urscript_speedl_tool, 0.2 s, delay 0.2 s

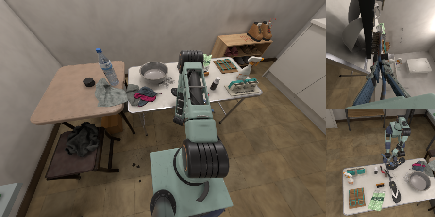R 275 658 543, 60 17 78, 2 -98 19, 9. Base. Camera 730, 0 83 56, 100 0 0

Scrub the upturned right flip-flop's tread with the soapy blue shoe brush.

speedl(in_tool([-0.007, -0.003, 0.011, 0.00, 0.00, 0.00]), a=5)
rq_move(255)
set_base([0.000, 0.000, 0.00])
